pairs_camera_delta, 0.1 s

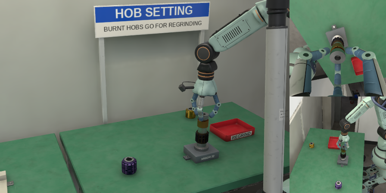R 230 71 1291, 0 94 35, 40 -32 86, 47, tips 0 -31 146, 27 16 146, -27 16 146. Camera 701, 0 -94 -35

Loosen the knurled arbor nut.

position x=+0 y=+0 z=+0 rotation rx=+0.0 ry=+25.7 rz=+9.5 grip=-1 thumb thumb_x=+0 thumb_y=+1 thumb_z=+0 index index_x=+0 index_y=+0 index_z=+0 middle middle_x=+0 middle_y=+0 middle_z=+0
